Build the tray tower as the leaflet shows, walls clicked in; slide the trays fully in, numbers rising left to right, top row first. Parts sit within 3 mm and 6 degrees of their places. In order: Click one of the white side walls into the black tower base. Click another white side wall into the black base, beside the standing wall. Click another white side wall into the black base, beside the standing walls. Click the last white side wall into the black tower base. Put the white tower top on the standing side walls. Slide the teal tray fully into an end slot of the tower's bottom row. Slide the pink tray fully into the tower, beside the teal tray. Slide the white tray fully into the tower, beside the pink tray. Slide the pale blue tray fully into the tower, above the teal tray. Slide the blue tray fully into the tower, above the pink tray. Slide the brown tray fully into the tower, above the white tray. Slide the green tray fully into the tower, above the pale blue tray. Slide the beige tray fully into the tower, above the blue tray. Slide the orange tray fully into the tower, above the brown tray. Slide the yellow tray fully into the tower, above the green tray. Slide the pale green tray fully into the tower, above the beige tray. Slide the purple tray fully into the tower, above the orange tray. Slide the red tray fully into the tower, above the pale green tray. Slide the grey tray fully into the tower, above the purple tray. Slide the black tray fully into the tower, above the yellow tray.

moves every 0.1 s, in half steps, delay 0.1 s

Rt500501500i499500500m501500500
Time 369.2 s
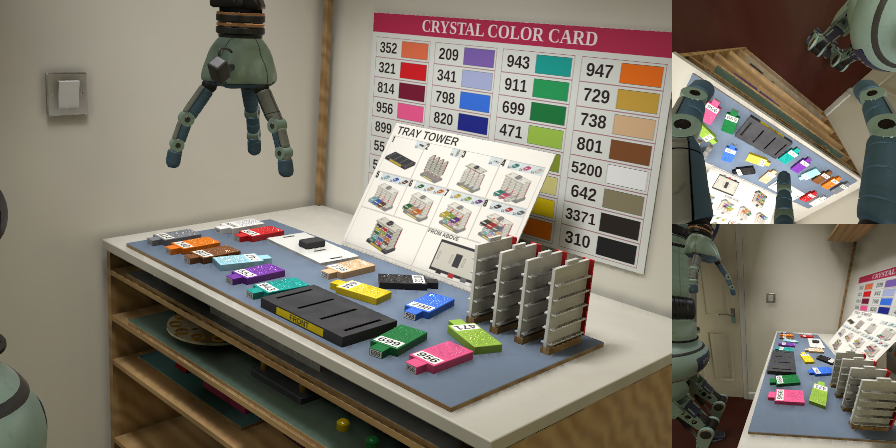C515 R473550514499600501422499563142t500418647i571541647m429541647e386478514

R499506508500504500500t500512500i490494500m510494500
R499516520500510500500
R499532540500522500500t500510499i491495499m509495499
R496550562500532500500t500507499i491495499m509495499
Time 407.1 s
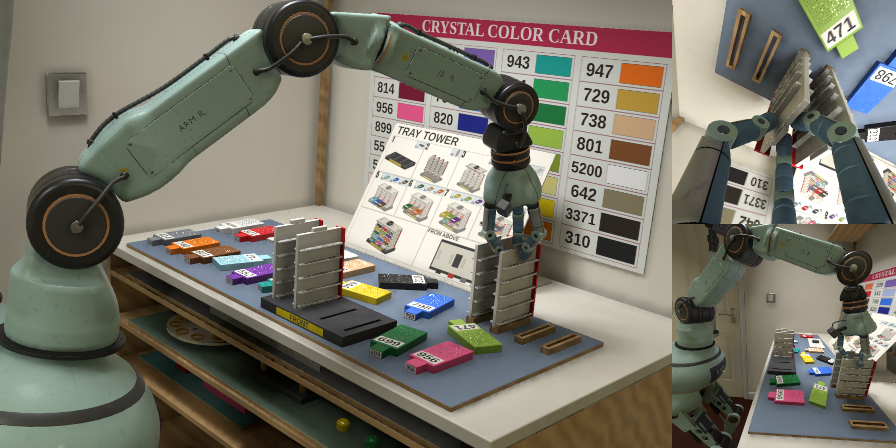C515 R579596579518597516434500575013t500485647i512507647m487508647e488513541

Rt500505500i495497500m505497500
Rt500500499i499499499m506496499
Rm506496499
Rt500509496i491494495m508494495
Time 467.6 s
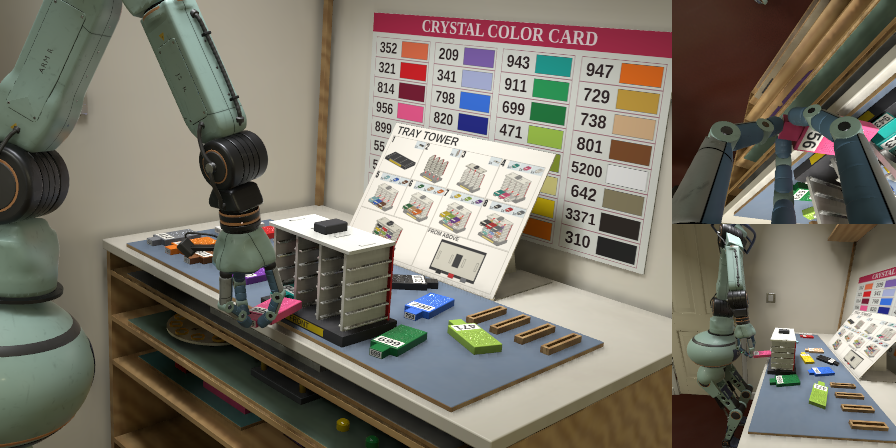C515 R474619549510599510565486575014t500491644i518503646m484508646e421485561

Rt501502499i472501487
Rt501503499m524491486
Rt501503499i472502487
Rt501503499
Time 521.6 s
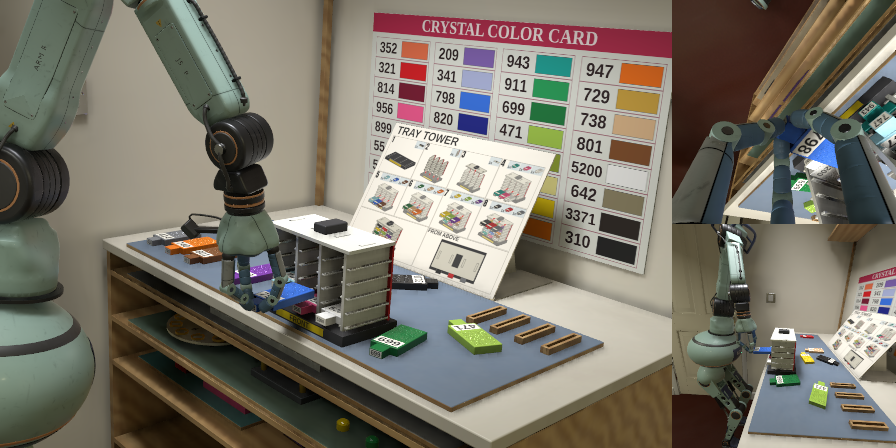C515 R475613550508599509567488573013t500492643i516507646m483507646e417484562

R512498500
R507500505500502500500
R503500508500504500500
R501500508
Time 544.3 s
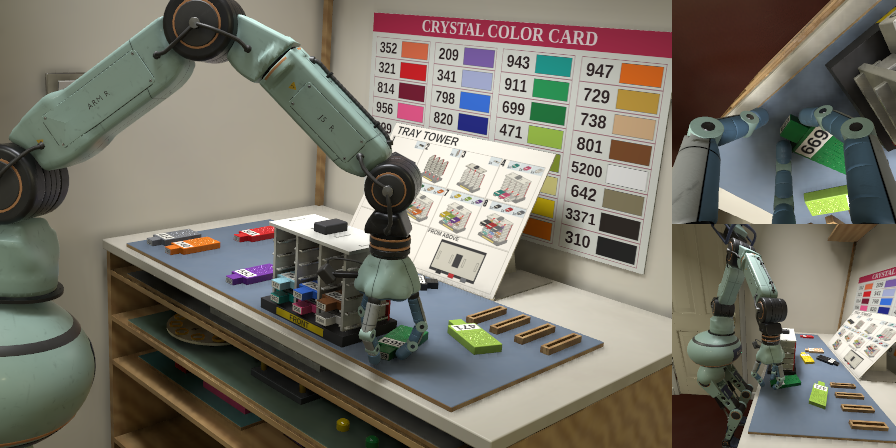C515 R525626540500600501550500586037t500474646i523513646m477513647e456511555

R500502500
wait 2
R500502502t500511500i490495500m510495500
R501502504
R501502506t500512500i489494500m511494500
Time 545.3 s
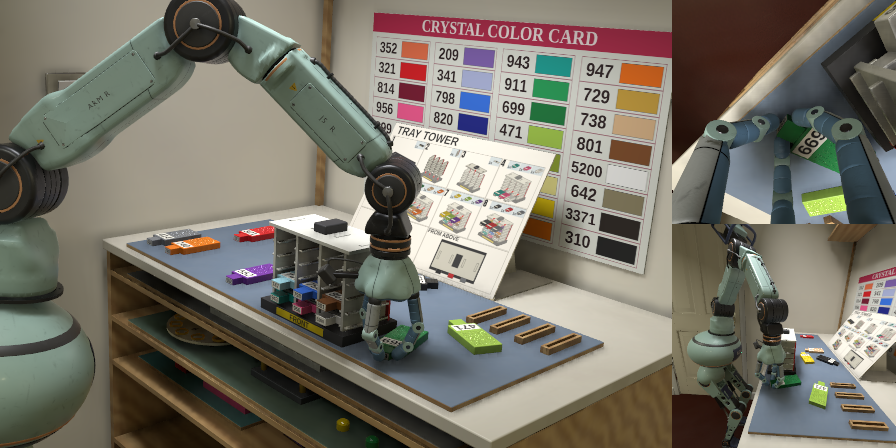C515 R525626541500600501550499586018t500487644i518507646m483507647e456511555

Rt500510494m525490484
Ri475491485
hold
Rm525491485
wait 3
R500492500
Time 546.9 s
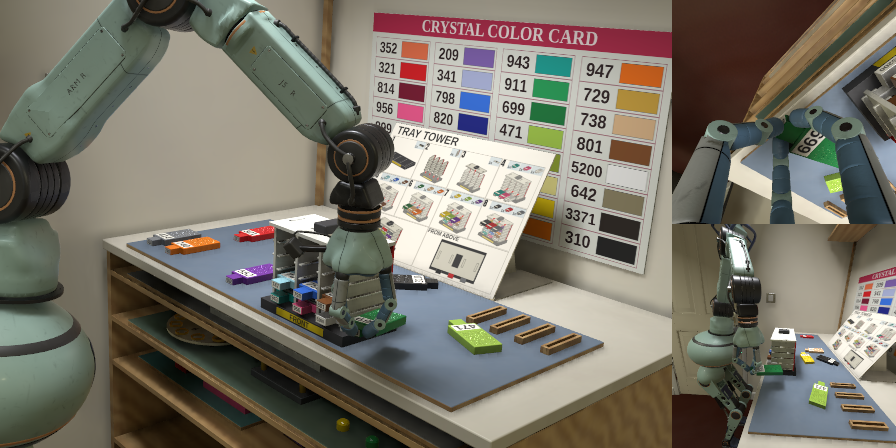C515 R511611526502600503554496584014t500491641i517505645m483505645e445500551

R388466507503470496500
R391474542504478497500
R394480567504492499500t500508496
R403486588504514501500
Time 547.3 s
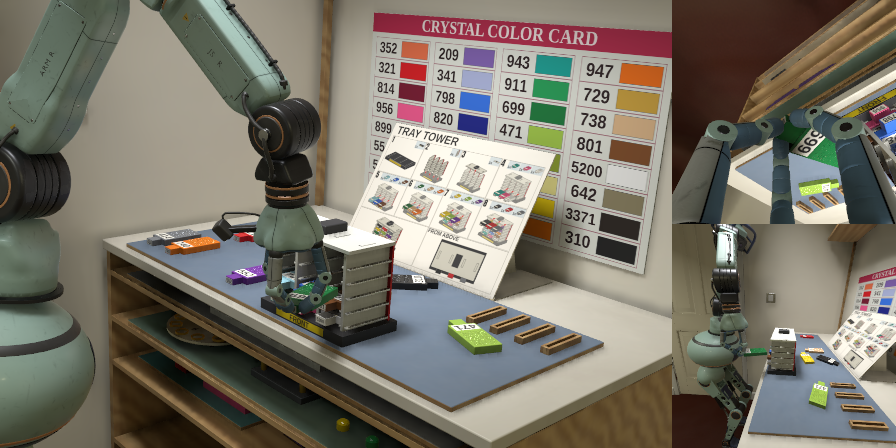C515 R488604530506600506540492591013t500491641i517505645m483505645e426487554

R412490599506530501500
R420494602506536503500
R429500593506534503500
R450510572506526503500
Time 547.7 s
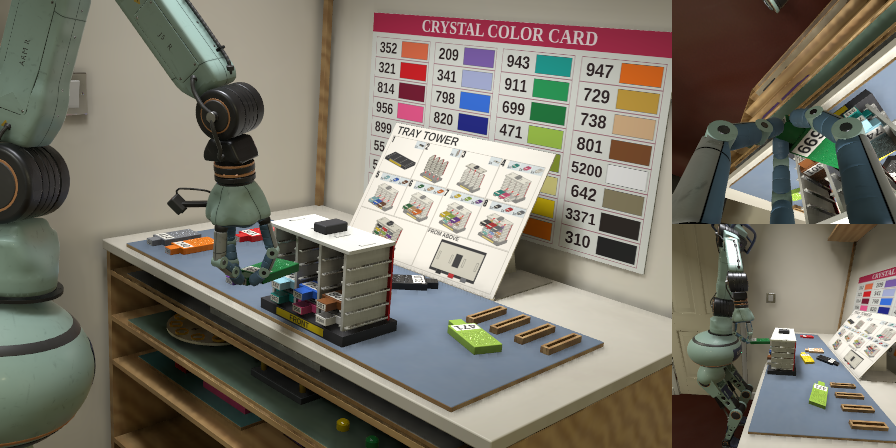C515 R469602551508599507558490581014t500491642i517505645m483505645e406480564

R469516550506518503500
R488518529504510503500
R498516512
hold
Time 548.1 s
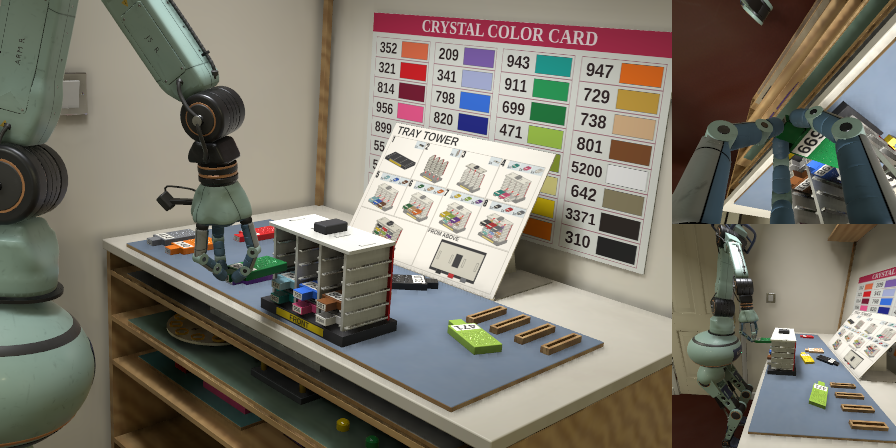C515 R463606560507599508567489573014t500491642i517505645m483505645e400479567

Ri473493484m527493484
R500500500
hold
R502500500t500507496
R504502503500502500500
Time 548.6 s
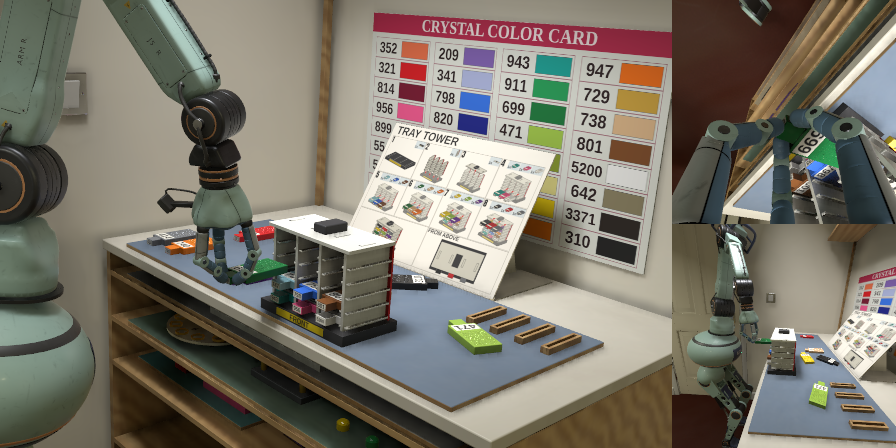C515 R463606561507599509567489573013t500491641i517506645m483506645e401480566

R508506503
R510504503
R512502502i472493484
R512500502
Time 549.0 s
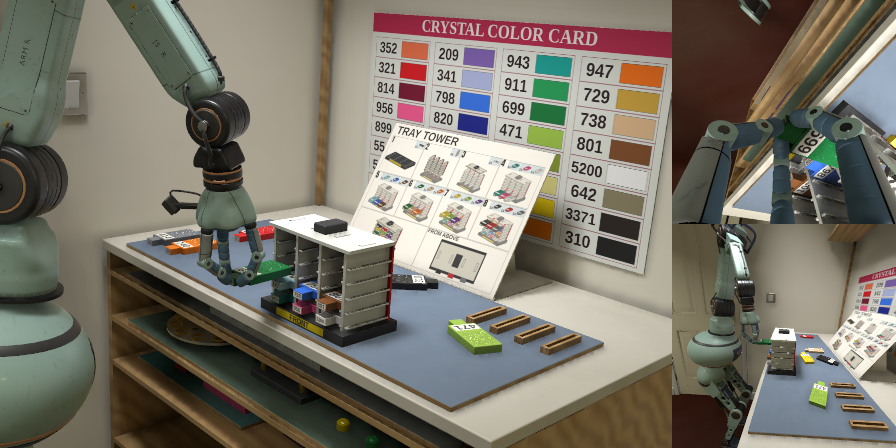C515 R465607561507599509568489572013t500491641i517506645m483506645e403480566

R510500501
R510500501
R508500503498502500500
R505500509498504500500
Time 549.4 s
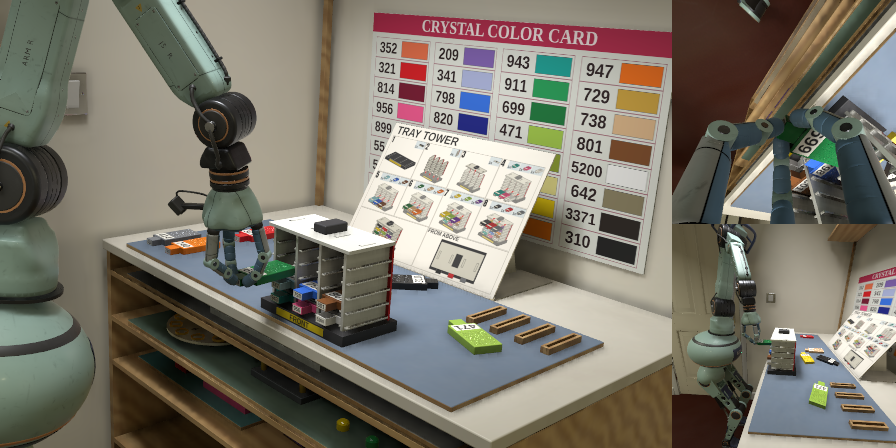C515 R468607561507599508568489572013t500491641i517506645m484506645e405480566

R501500508
R499500504
Rm527492483
Rt500506497i472493483
hold
R502500502502502500500
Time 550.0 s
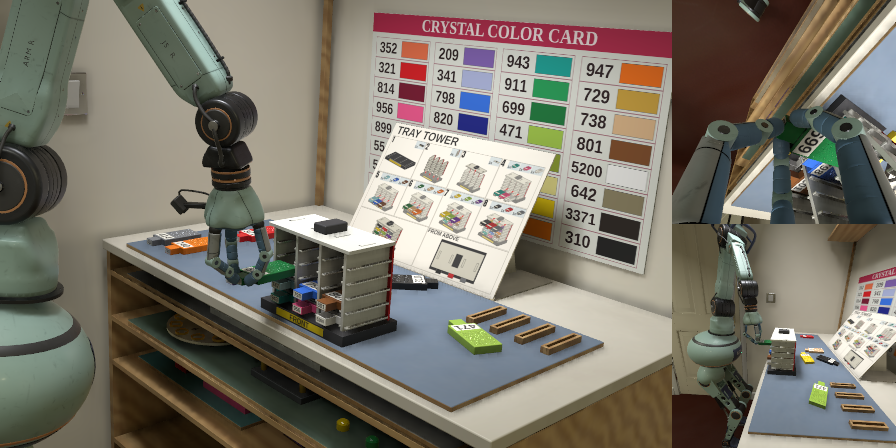C515 R468607563507599507569490571013t500491641i517506645m484506645e405480566

R503500508502504498500
R506500515502508498500
R511500524502510498500
R518502531502510498500m528492483
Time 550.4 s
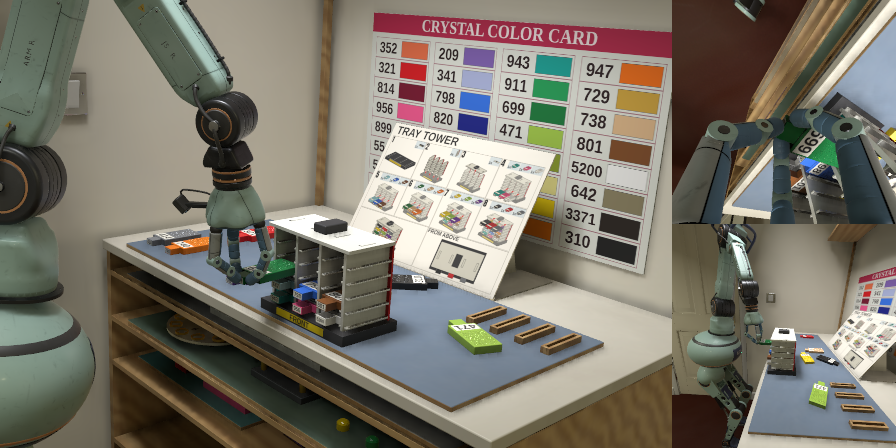C515 R469607565508599508571488569014t500491642i517506645m484506645e405480567

R527502536503506496500
R530502532504502497500i471493483
R525502524
R516502514502500498500m527493483
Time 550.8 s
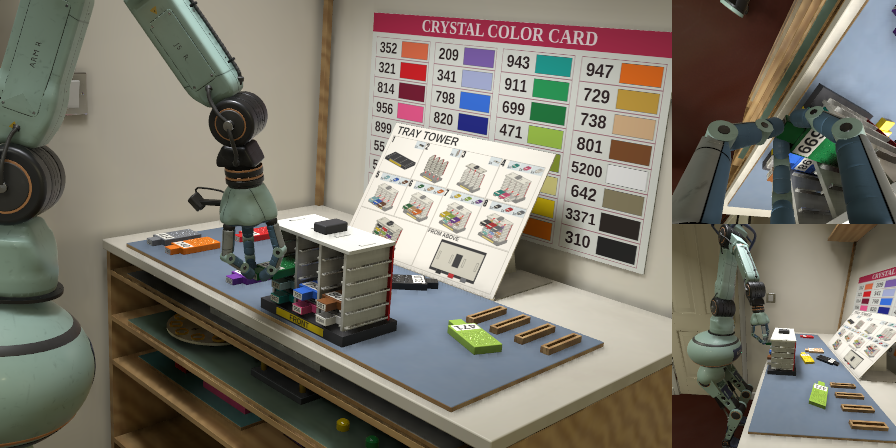C515 R474608571510599509574486565014t500491642i517506645m484506645e408481568

Ri472494483
hold
Ri471493483m528492483
hold
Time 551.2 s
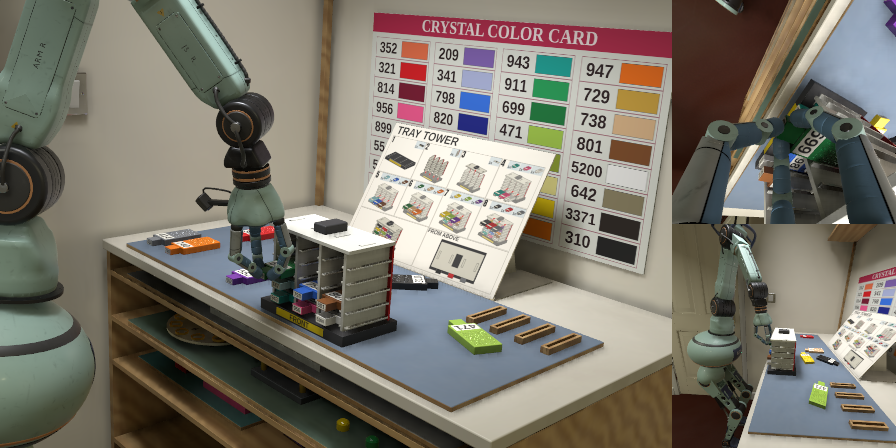C515 R476608573511599510574485565014t500491642i517506645m483506645e410482568

R502500500t500503499i484495492m516494492
R506500503t500501500i498500500m502500500
R505500505t500498500i502501500m499501500
R505498507t500496500i503502500m497502500
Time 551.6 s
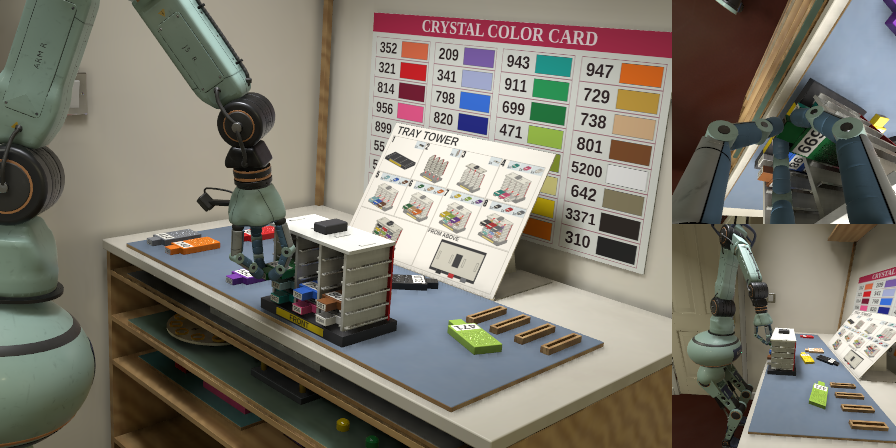C515 R477608574511599510574485565016t500491642i518506646m482506646e410482568

R505498505t500490501i505504499m495504499
R504500503t500488503i505506500m495506500
R498502498t500490504i502505501m497505501
R486502486t500493503
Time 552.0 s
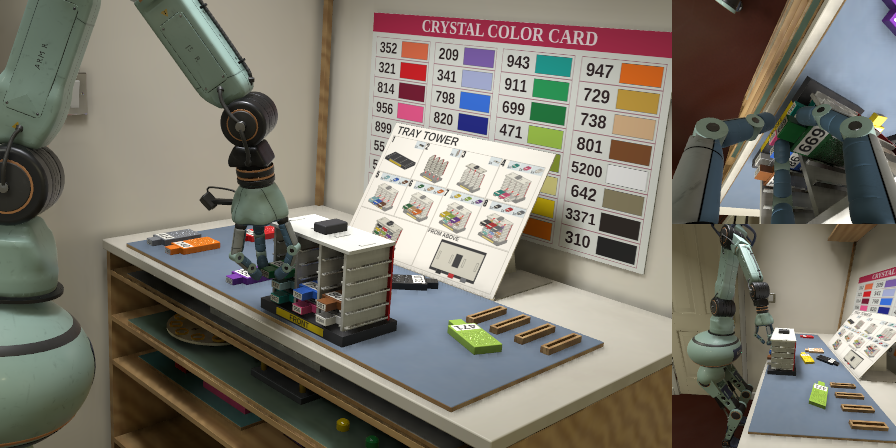C515 R477608574511599510574485565031t500480644i523511646m478511646e411482568

R479502475502500498500
R477500473503500496500
R483500480t500498500
R491502489
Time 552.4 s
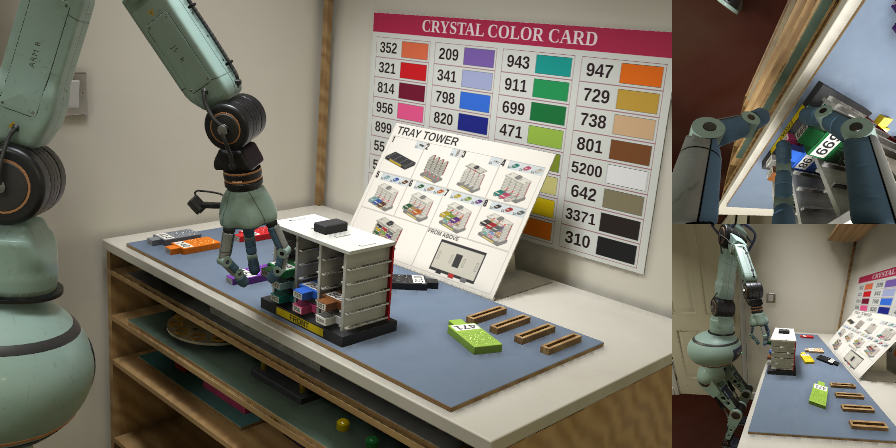C515 R473608570513598512574483565036t500475646i523513646m477513647e408481567

R499500496500500500500
R500500500
hold
R504500497
R514500486502500498500
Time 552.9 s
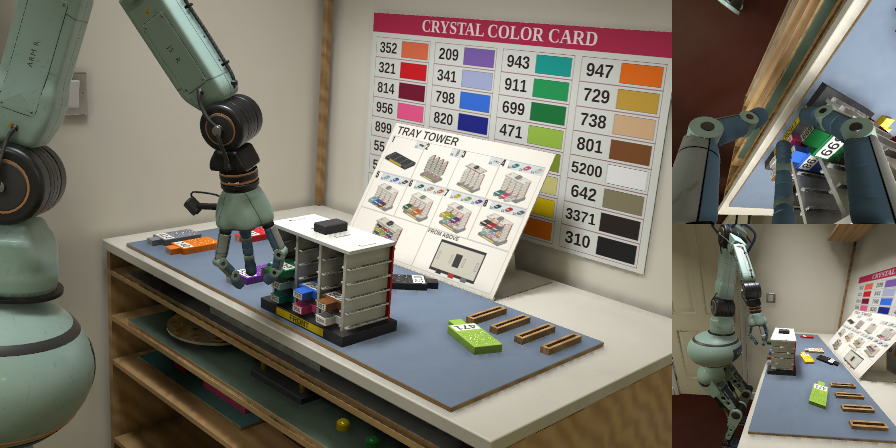C515 R473608569513598512574483565037t500473646i523513646m477513647e407481567

R522502485
R525502497
R523500511
R522498517500500498500
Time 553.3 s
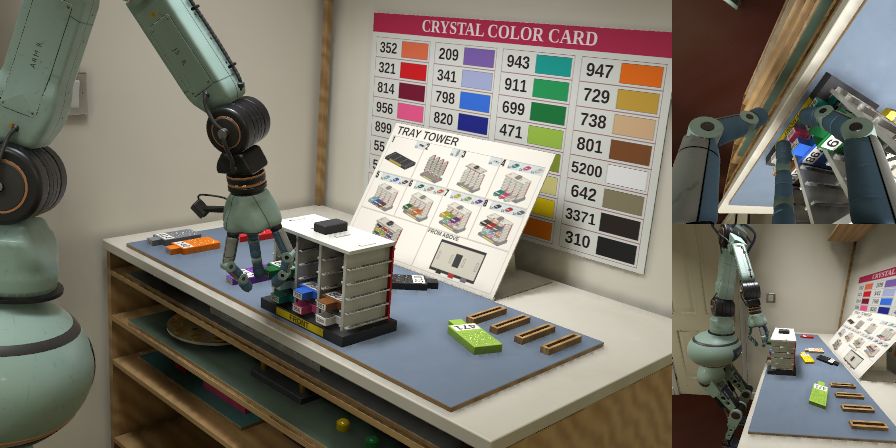C515 R477609567513598513574481565037t500473646i523513646m477513647e410482566

R518500517
R513500512
R507500505
hold
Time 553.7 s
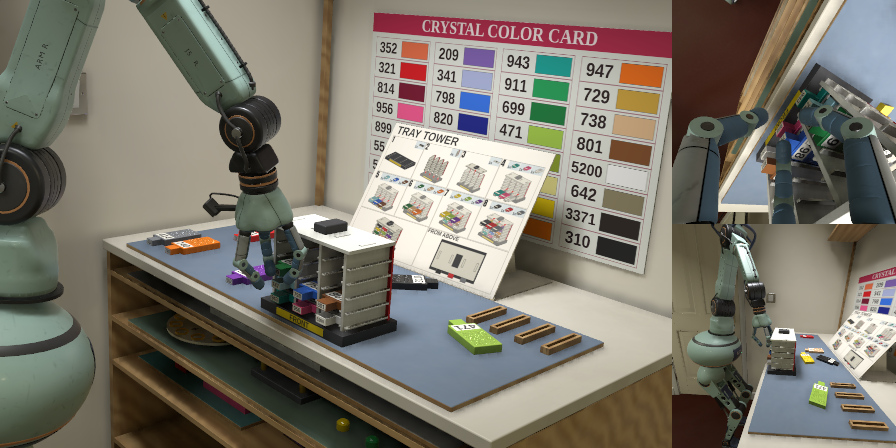C515 R481608570514598513574481565037t500473646i523512646m477513647e413482567

Ri500502500
Ri500503500
hold
R498498500i500504501
R492492497
R486478498500502502500i501504501
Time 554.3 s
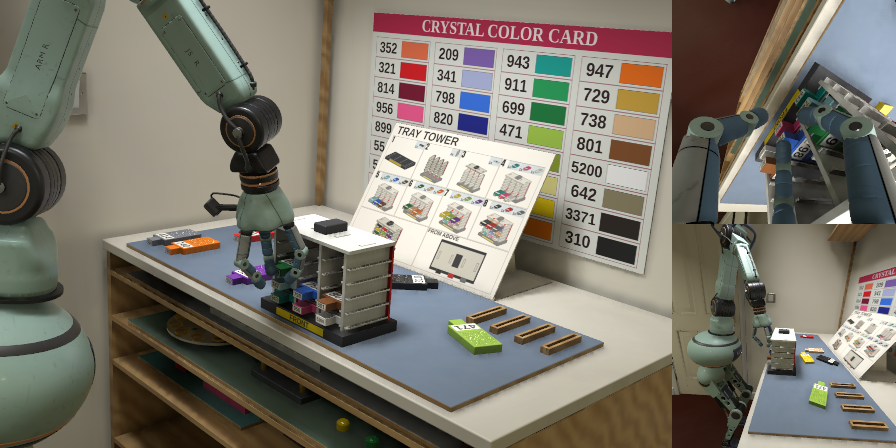C515 R481608570514598513574481565036t500473646i523512646m477513647e413482567

R481454508497504504500i501501500
R481428522497504504500i500499500
R485408540497504506500
R494408560495506505500
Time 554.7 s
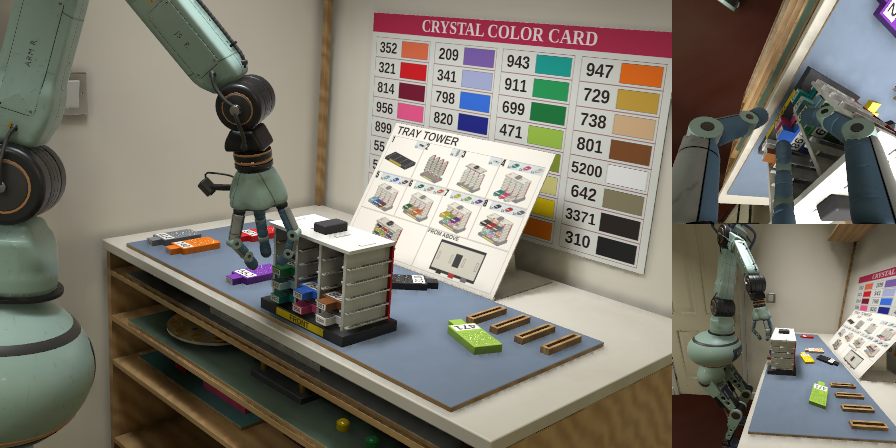C515 R477599572513598512575482563038t500473646i523515647m477513647e403480567

R512426576495506507500i500499500
R534454593497506508500
R552484610497506508500
R559506617497504506500
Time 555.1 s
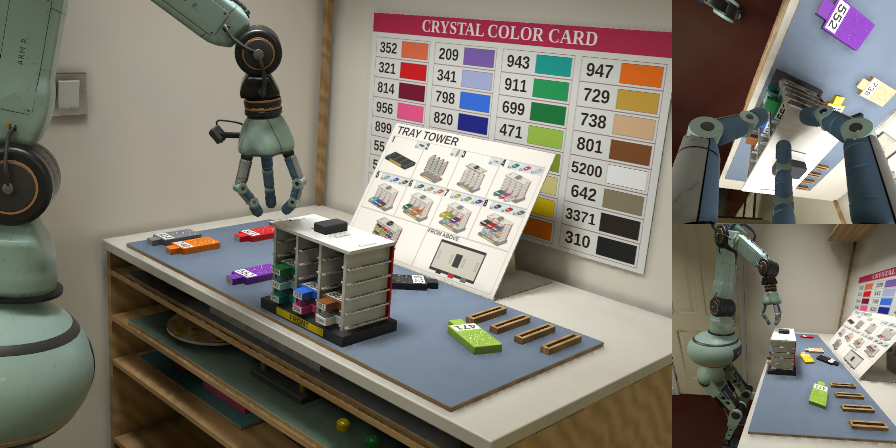C515 R480583588509599508579488560037t500473646i523513647m477513647e398479568

R560524613497502506500
R555544604497500506500
R548568591497496504500
R542590578497492504500
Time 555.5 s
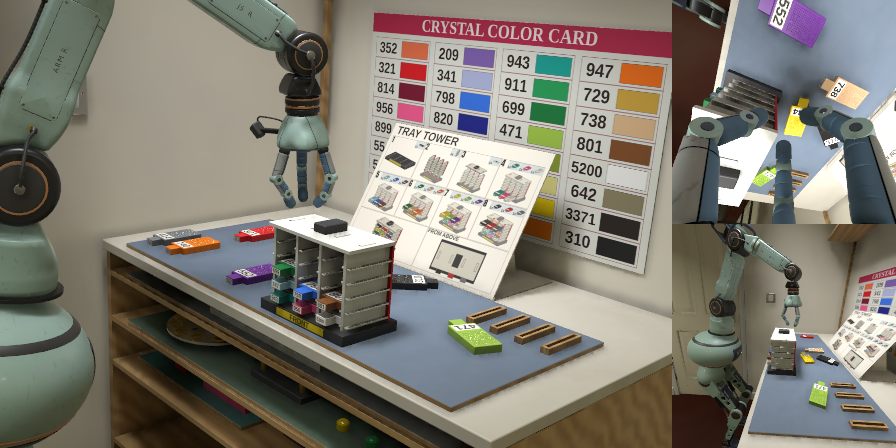C515 R492587611504600503581495559037t500473646i523513647m477513647e418486578

R536606565497490504500
R529610554498488502500
R523596541500490500500
R515574526500494500500
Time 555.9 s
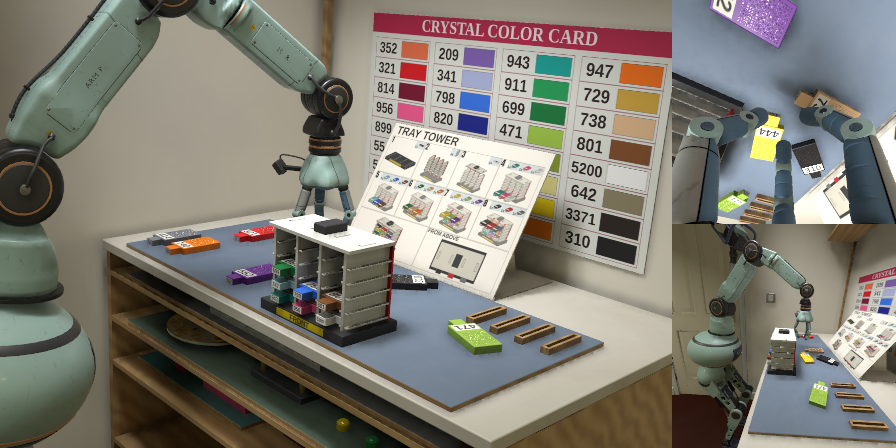C515 R500608626501600500577500564037t500473646i523513647m477513647e435499590

R507548511
R503524504
R500510500
hold
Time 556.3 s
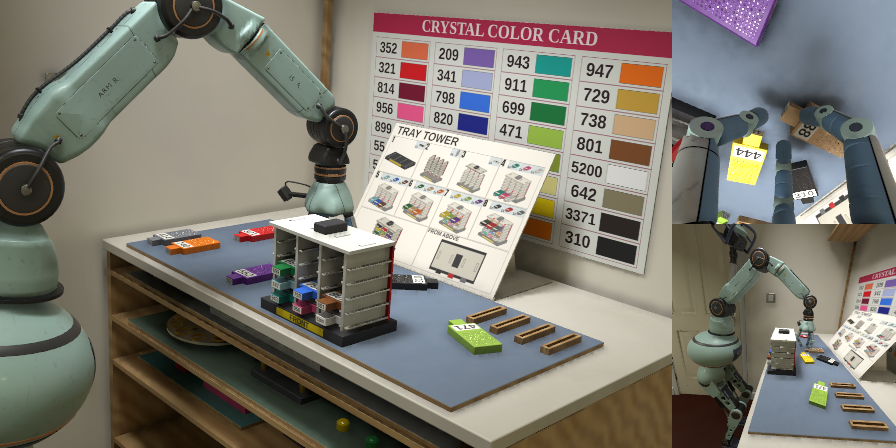C515 R502619630500600500575500566037t500473646i523513647m477513647e440505594

hold
hold
R500506502
R498514502
R496524501500498502500
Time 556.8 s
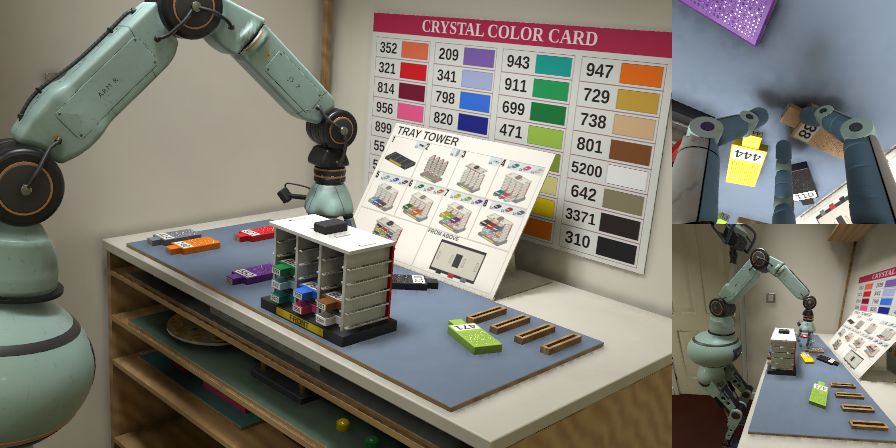C515 R502620630501600500575500566037t500473646i523513647m477513647e441505594

R496528501
R500522502
R500514500
R500508500
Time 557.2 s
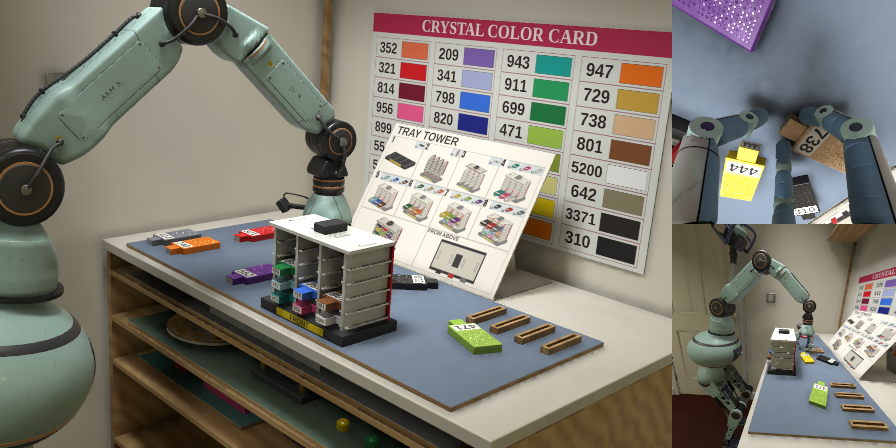C515 R501625630500600500574500567037t500473646i523513647m477513647e442508595

hold
hold
R502500502t500511500i489494500m510495500
R503500504
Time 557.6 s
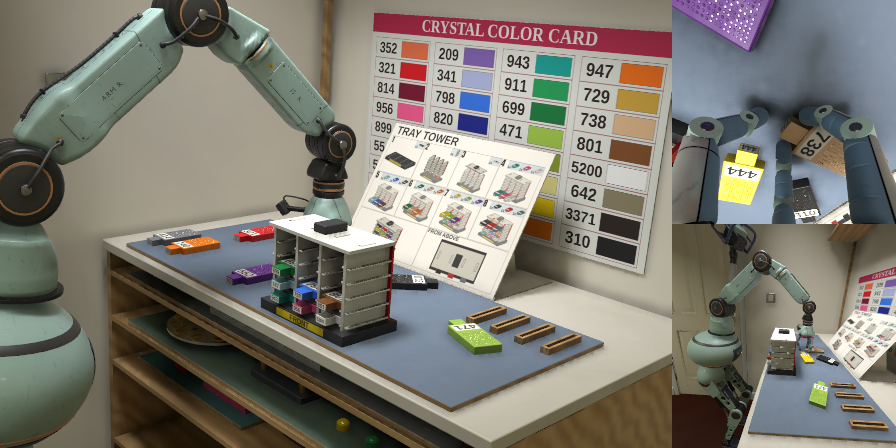C515 R501626630500600500574500567036t500474646i523513647m477513647e443508596

R503502504t500511501i489494500m511494500
R504502503t500499499i496499497m503499498
R502504500500500500500t500503496i488495492m511495492
Rt500510492i479490486m520491486
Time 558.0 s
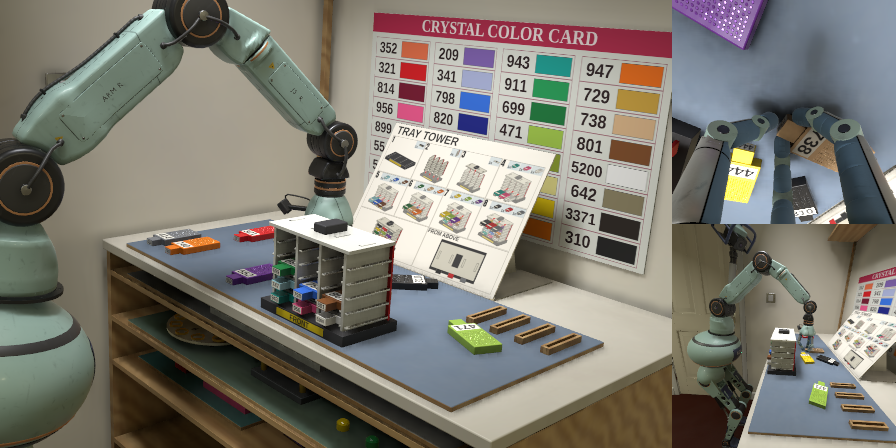C515 R502626631500600500574500567021t500483646i518508647m482508647e443508596

Rt500515491i474488483m525488483
Rm524491485
Rt500508496
Rm524492486
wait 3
R500498500
R500492500i475492485
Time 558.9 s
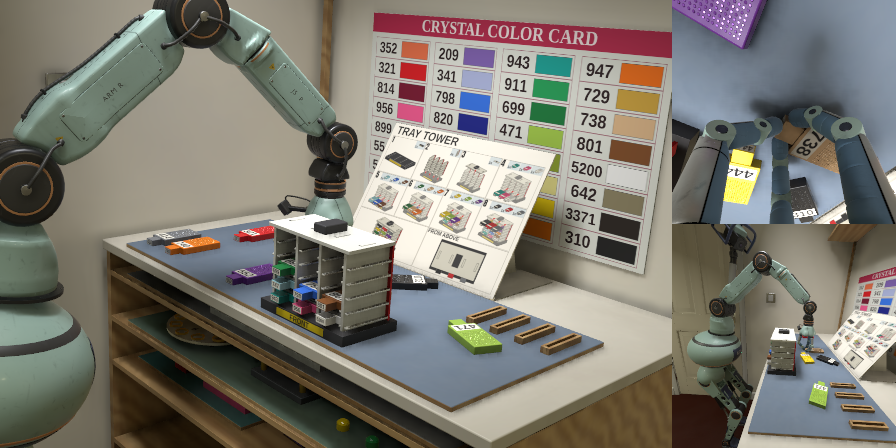C515 R502626631500600500574500567014t500490642i517504645m483505644e443509596

R500484498m525492486
R497468494
R492450487500498500500
R482426471500496500500
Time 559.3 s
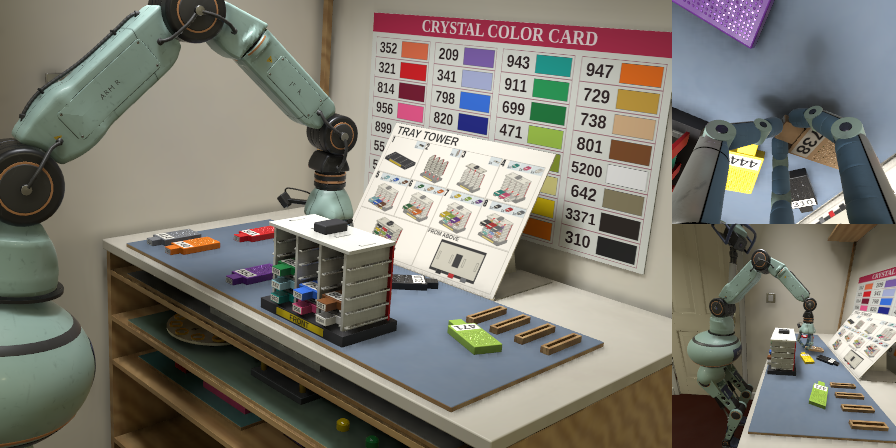C515 R501621630500600500574500567014t500490641i517505645m483505644e442507595

R473410458502496498500
R467398445502494498500
R464394439500494500500
R460390434500494500500
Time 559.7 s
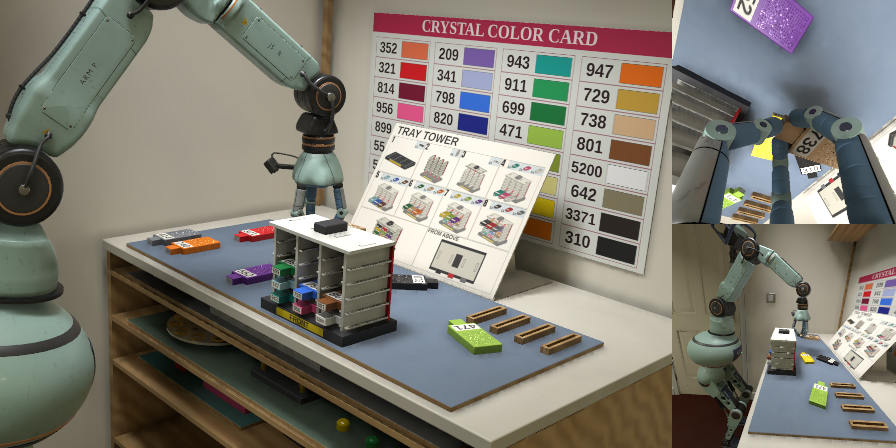C515 R496601620501600502571498570014t500490641i517505645m483505644e430494586

R459394430500494500500
R458414424500500500500
R457436414502508500500m525493485
R455464397502520500500
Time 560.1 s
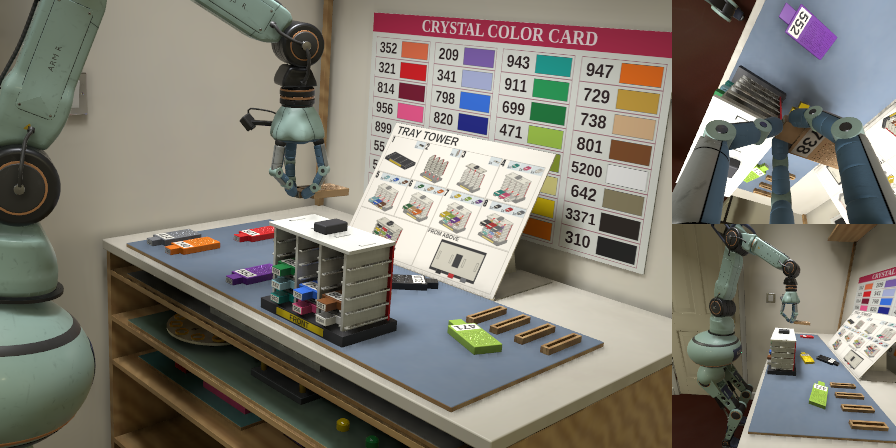C515 R486580605502600503570496571014t500490641i517505645m483505644e412483575

R453486385502528500500
R450500378502532500500t500507496
R450506376500532500500i474493485
R452512377500532500500
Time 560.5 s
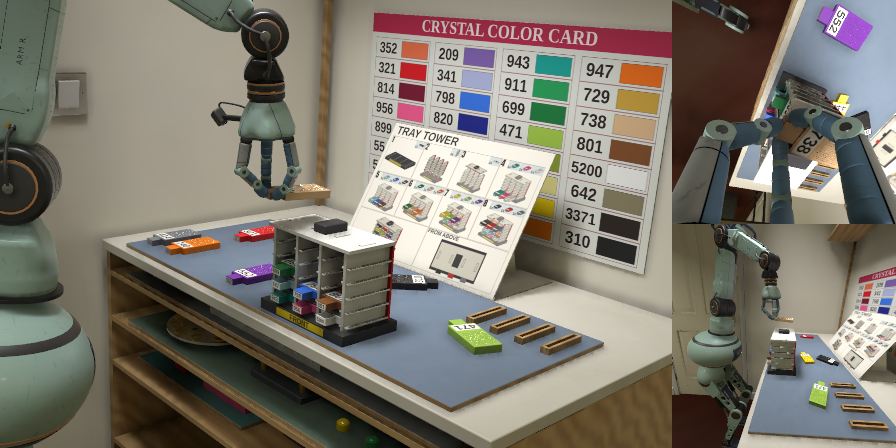C515 R476577580504600506583493555014t500490641i517505645m483505644e396479567

R457518383502526500500
R471536399500508500500
R489558418498488498500
R510582443499466496500m526493485
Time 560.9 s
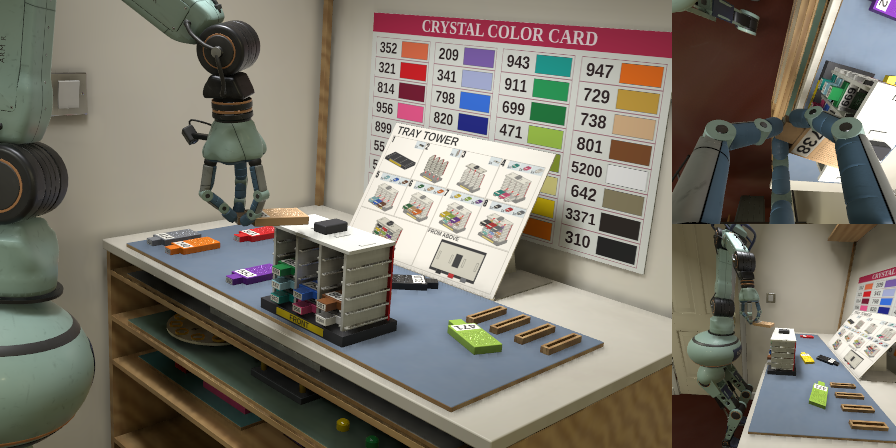C515 R468583557506600508589491545014t500490641i517505645m483505644e388478568

R523596463499452496500t500506497
R527588479497456496500
R521572491497468496500
R512548498499482496500
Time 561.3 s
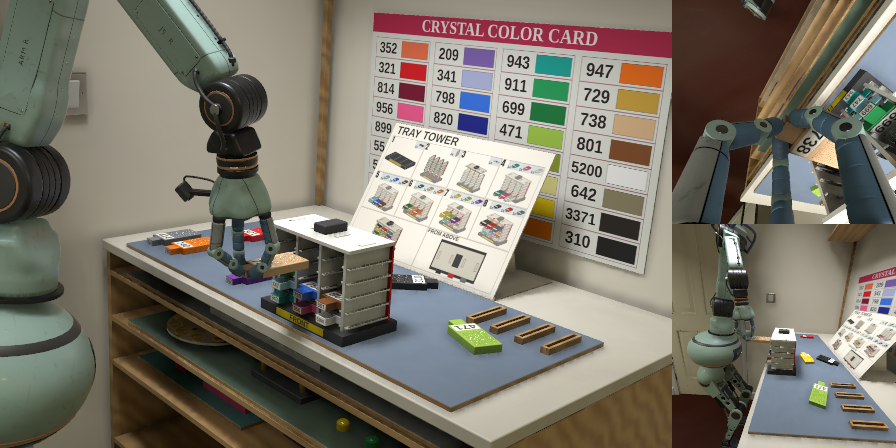C515 R472601550506599509572489569014t500490641i517505645m483505644e404480565

R504524501
R502510500
hold
hold
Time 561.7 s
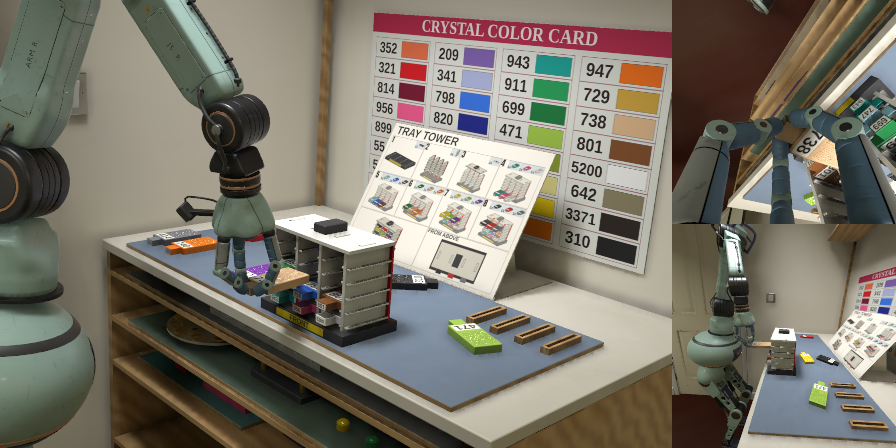C515 R473607549507599509568489573014t500490641i517505645m483505644e411482563

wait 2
R504502503
R507502507
R509502507
R510502503i473493485
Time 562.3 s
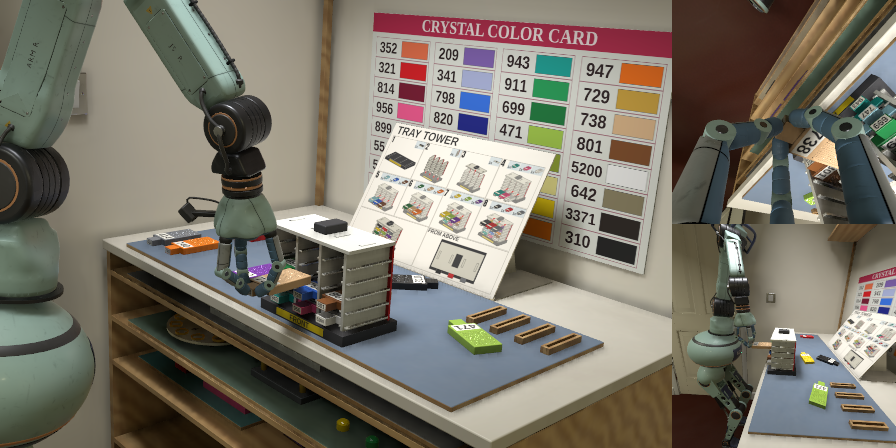C515 R474607550507599509568489572014t500490641i517505645m483505644e411482563

R510500501
R512500500i473493484
R512500500m526494485
R510500503
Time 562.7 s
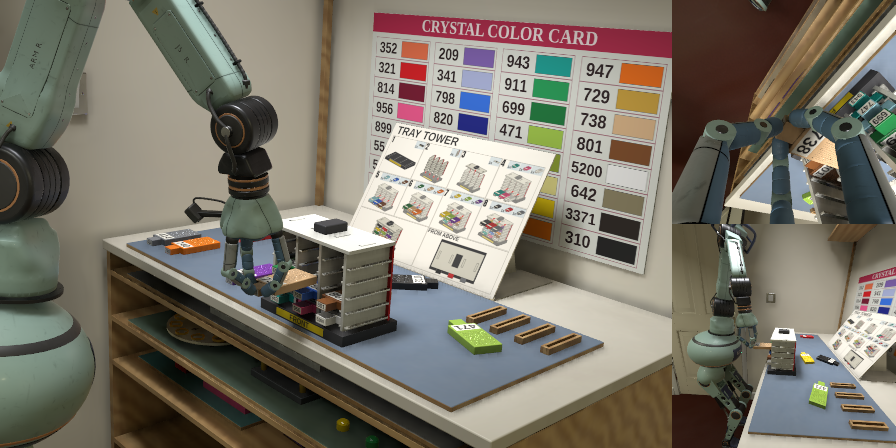C515 R476607551507599509568489573014t500490641i517505645m483505644e413482563

R505500507498502500500
R501500508
R499498508500502500500i473494484
R499500504
